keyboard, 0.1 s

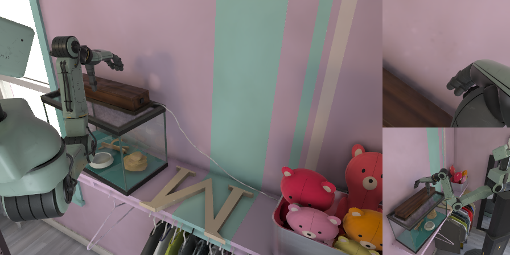R -353 432 1194, 8 93 35, 42 -35 84, 115, tips 19 -12 148, 27 126 149, 5 125 150, -16 126 146. Camera 864, 0 49 87, 100 0 0

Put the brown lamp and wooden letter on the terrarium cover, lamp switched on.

> d14 s14 i3 q2 l1
